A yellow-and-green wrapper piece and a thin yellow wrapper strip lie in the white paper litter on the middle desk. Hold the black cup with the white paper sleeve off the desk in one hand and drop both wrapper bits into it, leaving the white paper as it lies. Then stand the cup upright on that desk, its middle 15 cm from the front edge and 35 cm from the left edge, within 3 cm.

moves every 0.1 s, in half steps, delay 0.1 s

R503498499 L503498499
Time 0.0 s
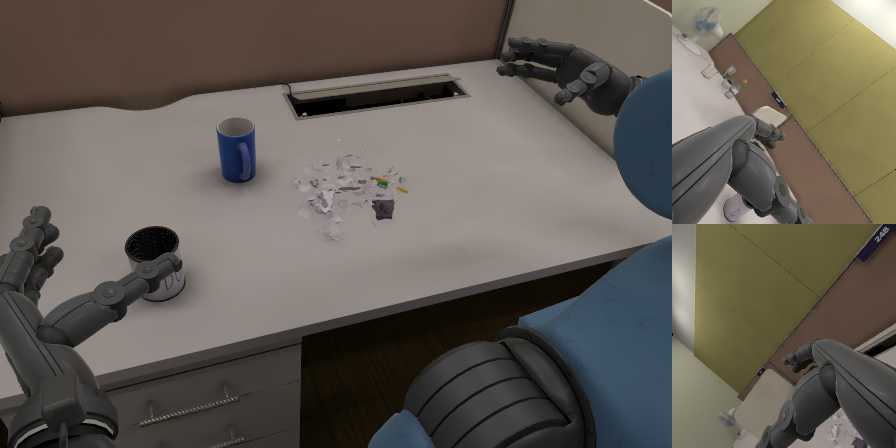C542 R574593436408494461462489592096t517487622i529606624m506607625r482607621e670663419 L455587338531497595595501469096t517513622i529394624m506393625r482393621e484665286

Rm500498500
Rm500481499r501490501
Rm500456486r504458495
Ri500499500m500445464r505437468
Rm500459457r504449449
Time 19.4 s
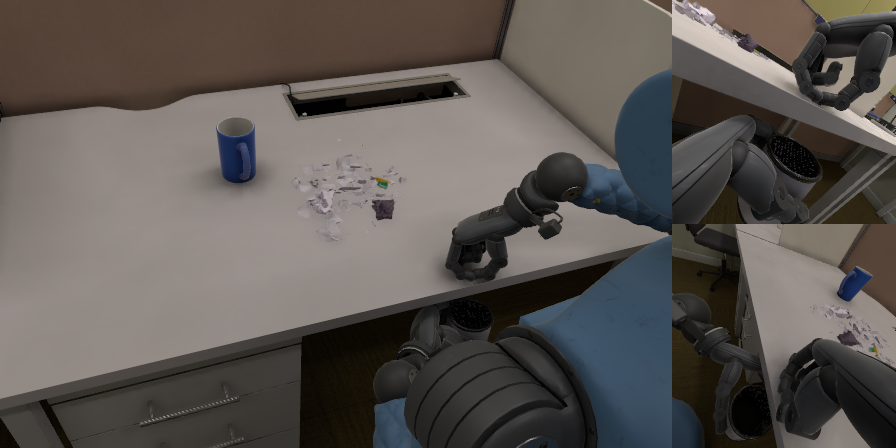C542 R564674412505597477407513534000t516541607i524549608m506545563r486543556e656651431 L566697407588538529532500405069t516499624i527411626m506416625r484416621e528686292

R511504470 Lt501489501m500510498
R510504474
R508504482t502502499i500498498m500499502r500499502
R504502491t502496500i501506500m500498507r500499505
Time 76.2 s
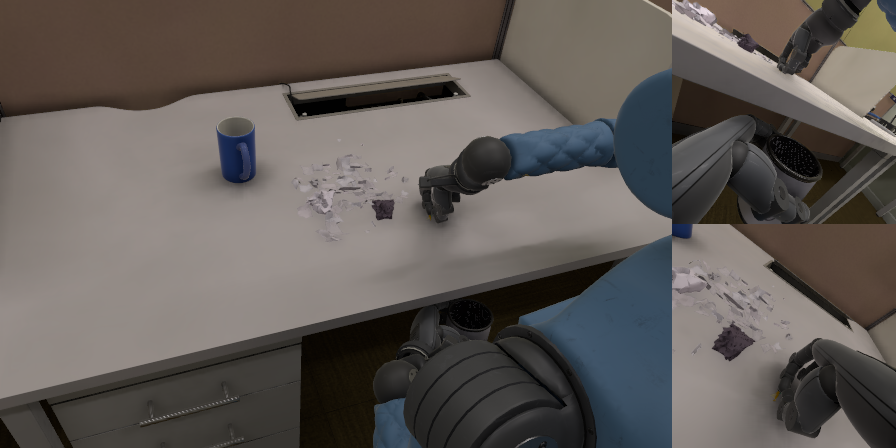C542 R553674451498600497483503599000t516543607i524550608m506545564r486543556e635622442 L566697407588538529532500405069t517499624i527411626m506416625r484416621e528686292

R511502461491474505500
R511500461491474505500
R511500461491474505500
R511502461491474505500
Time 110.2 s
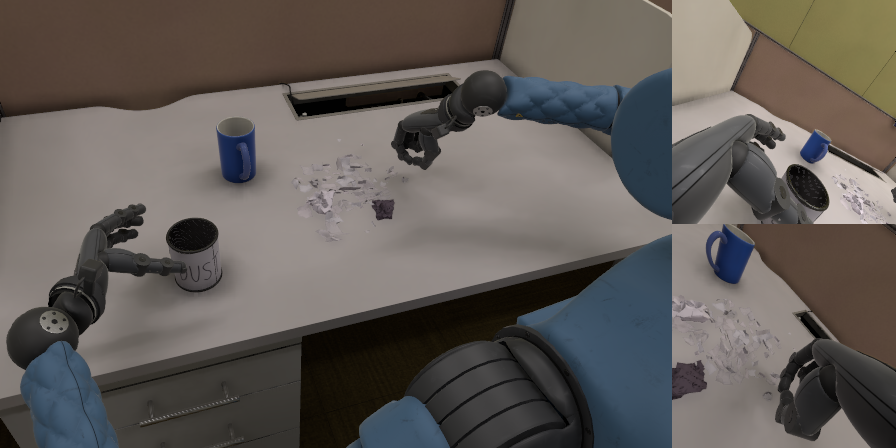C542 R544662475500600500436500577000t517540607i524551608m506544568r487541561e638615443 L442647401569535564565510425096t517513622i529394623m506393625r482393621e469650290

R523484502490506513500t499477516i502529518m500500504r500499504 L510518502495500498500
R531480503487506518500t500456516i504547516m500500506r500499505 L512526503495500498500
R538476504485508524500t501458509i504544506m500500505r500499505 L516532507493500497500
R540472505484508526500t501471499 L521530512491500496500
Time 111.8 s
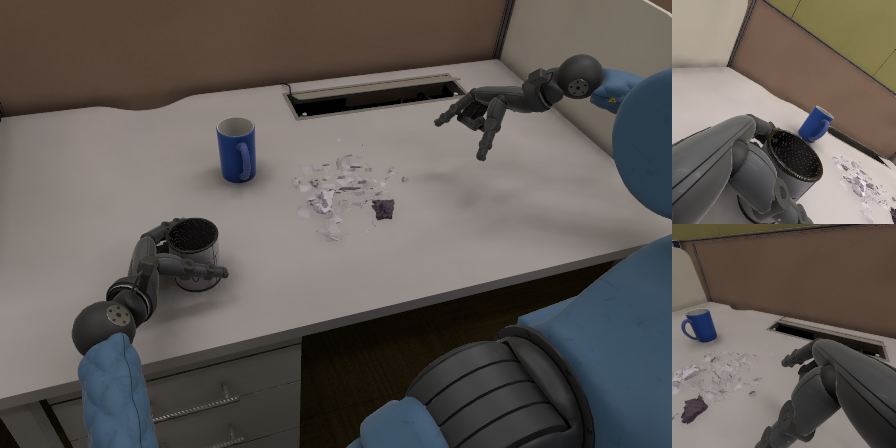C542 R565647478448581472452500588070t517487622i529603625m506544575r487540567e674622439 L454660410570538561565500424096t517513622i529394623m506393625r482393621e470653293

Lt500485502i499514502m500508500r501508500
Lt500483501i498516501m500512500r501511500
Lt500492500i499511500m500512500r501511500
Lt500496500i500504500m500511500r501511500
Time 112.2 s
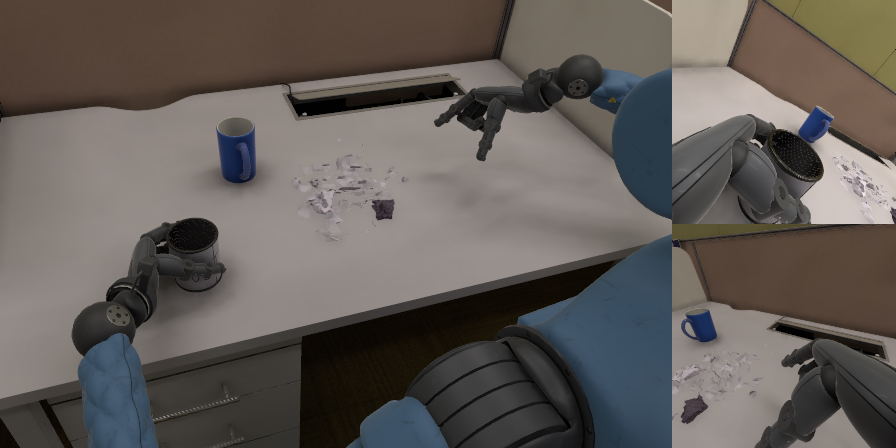C542 R565647478449581472452500588070t517487622i529603625m506544575r487540567e674622439 L454660411570538561565500424079t517499624i528407625m506401625r483401621e470653293

Lt500495500i500502500m500501500
Lt500491500i500504500m500499500r501506500
Lt500487500i500507500m500501500r500501500
L503496499t500488500m500502500
L507490503m500502500
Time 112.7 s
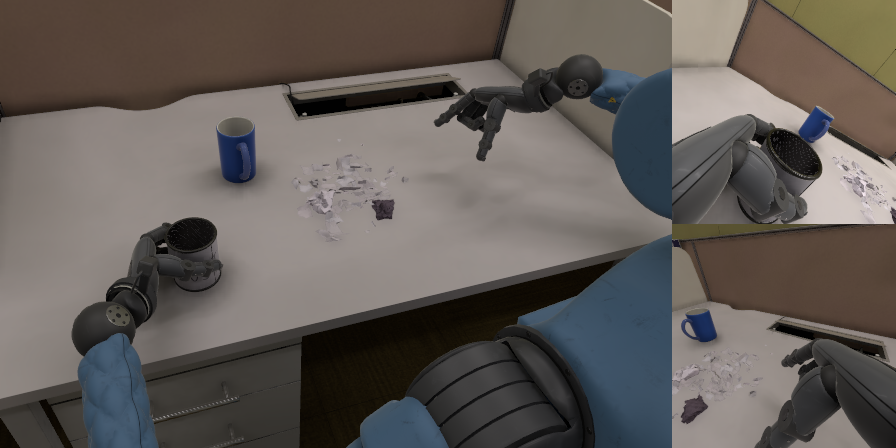C542 R565647478449581472452500588070t517487622i529603625m506544575r487540567e673622439 L454660410570538561565500424067t517494623i527413625m506408625r484410621e470653293

L515484507t500492500i500505500r500501500
L519486511t501494500i500503500m500500499r500501500
L521494512t501496500m500499500r500500499
L517504510i500502500
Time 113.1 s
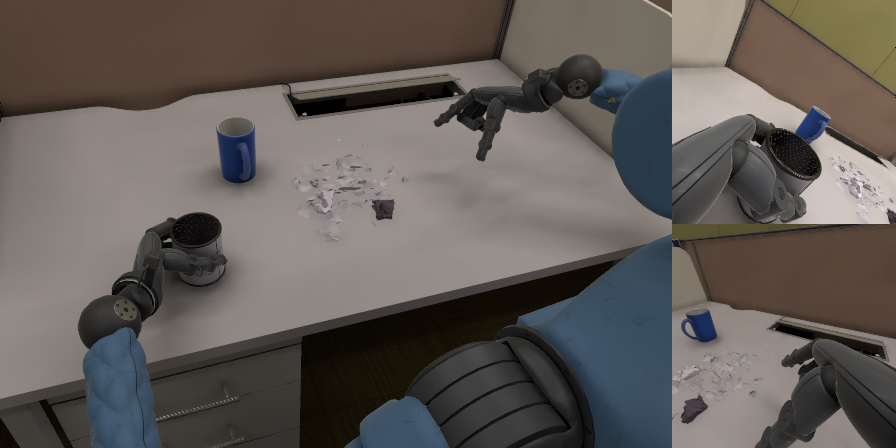C542 R565647477449581472452500588070t517487622i529603625m506544575r487540567e673622439 L456659412570538560565500424066t516493624i527413625m506409624r483409621e469652294

L514510508t501497500r500501500
Li500501500r500502501
L503498499t501498500
Lt500499500i500501500r500501500
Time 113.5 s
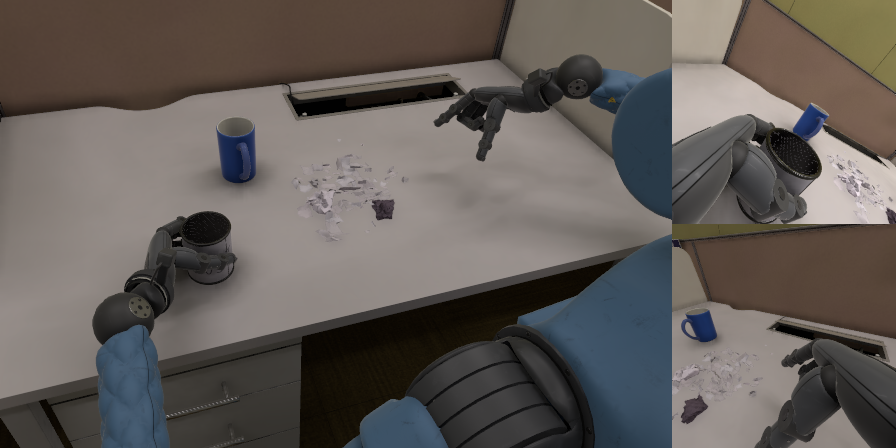C542 R565647478449581472452500588070t517487622i529603625m506544575r487540567e673622439 L459660414570537561565500424068t517494623i527412624m506408625r483409621e470653295

Lt499500500i500499500r500499499
Lt499501500m500498500r500498499
Lt500502500i500498500m500497500r500497500
Lt500503500i500497500m500496500r500497500
Lt500507500i501493500m500494500r499494500
Lt500512500i501489500m500490500r499491500
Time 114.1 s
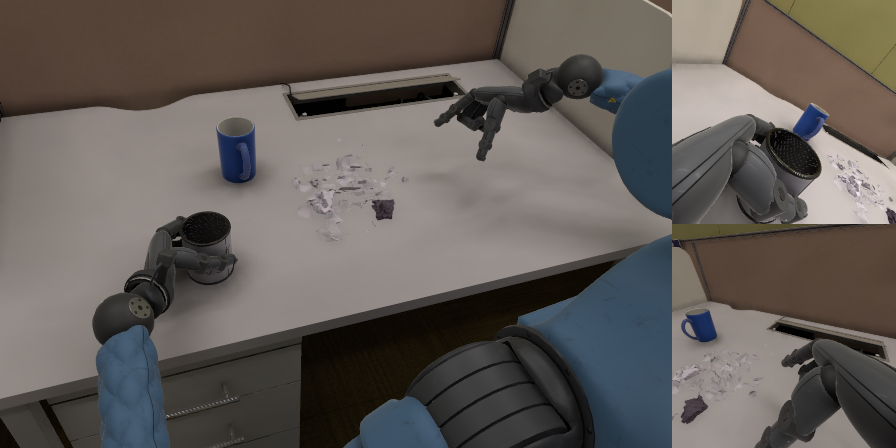C542 R565647478449581472452500588070t517487622i529603625m506544575r487540567e673622439 L459660414570538561565500424073t517496623i528409624m506405625r483406621e470653295

Lt500515499i501487499m500490500r499489500
Lr499492500
hold
Li500499500
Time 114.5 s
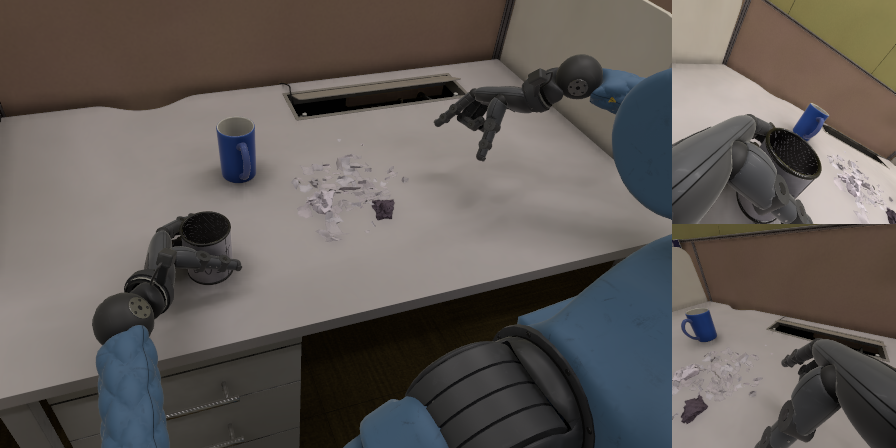C542 R565647478449581472452500588070t517487622i529603625m506544575r487540567e673622439 L459660414570538561565500424096t516512622i529395624m506394625r482395621e470653295

hold
hold
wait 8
L489494486e495490498
L474490475e495488491
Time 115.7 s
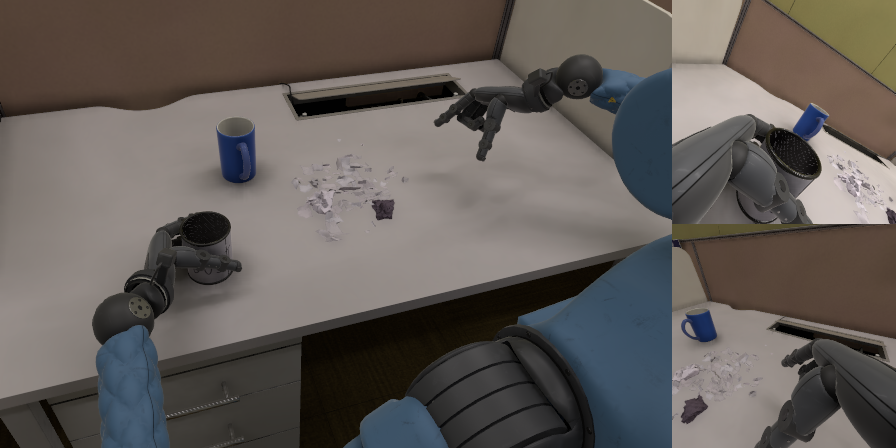C542 R565647478449581472452500588070t517487622i529603625m506544575r487540567e673622439 L458660414570537560565500424096t517513622i529394623m506393625r482393621e470653295

L461484465e498492490
L456478458
L452464456
L456450458
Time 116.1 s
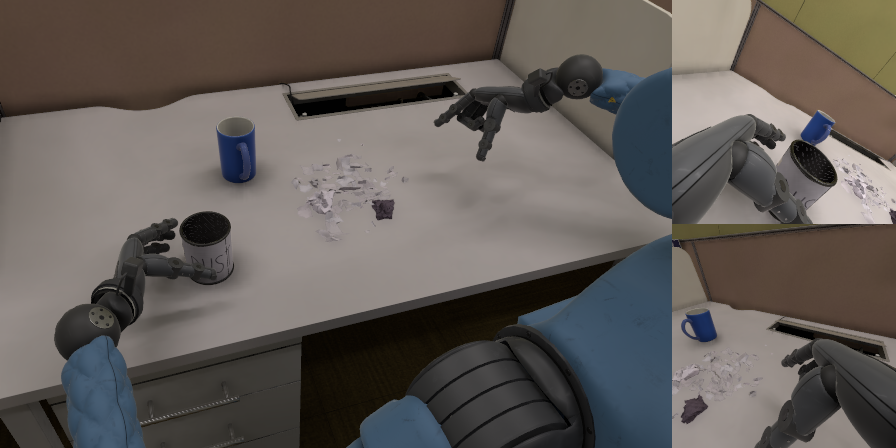C542 R565647478449581472452500588070t517487622i529603625m506544575r487540567e673622439 L449657406570538561565500424096t517513622i529394623m506393625r482393621e469650291

L468452468
L482462481
L493478490
hold
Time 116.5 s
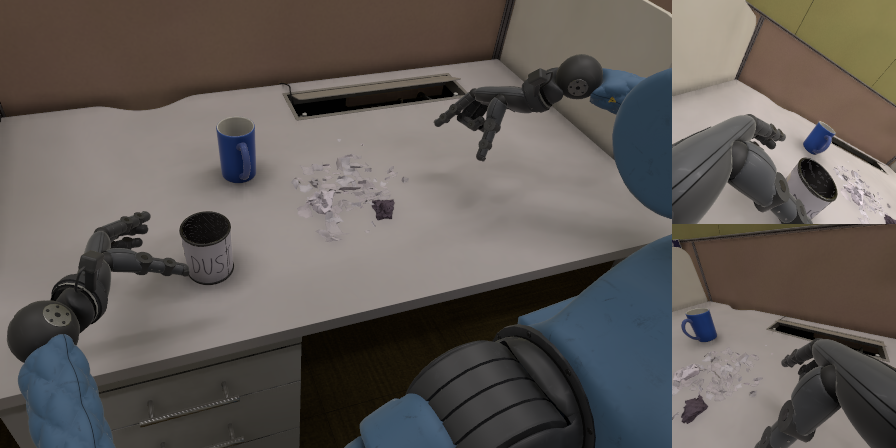C542 R565647477449581472452500588070t517487622i529603625m506544575r487540567e673622439 L443648400570538561565500424096t517513622i529394623m506393625r482393621e467646289

hold
hold
hold
hold
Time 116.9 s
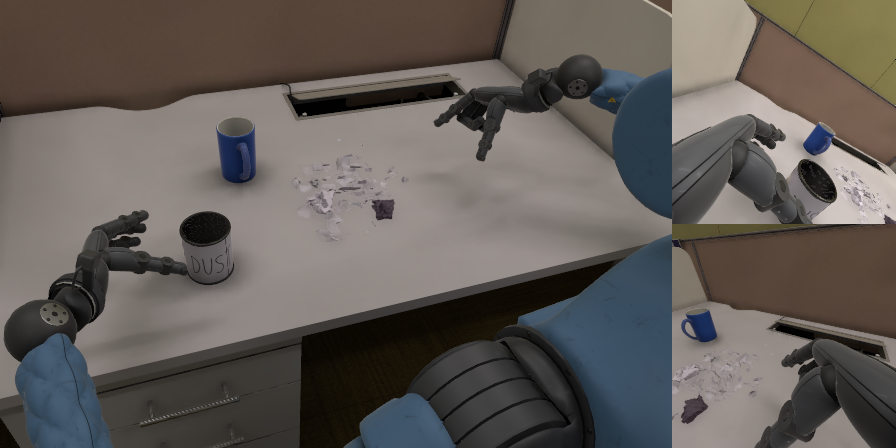C542 R565647477449581472452500588070t517487622i529603625m506544575r487540567e673622439 L442648400570538561565500424096t517513622i529394623m506393625r482393621e467645289

hold
hold
hold
hold
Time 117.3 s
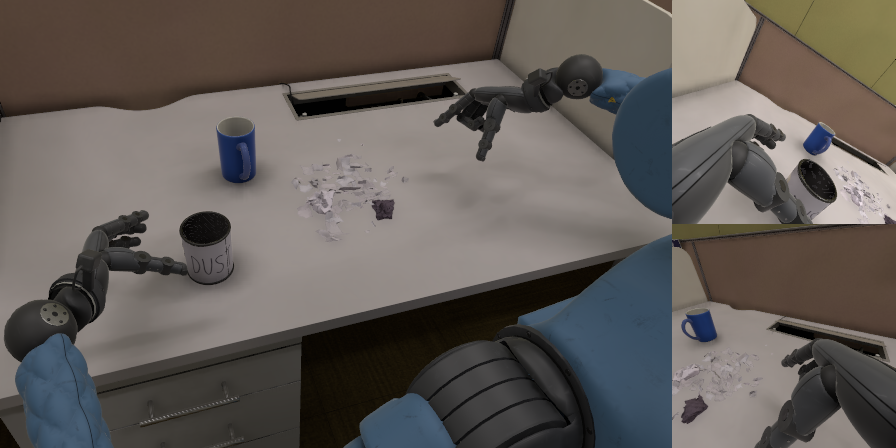C542 R565647477449581472452500588070t517487622i529603625m506544575r487540567e673622439 L442648400570538561565500424096t517513622i529394623m506393625r482393621e467645289

done
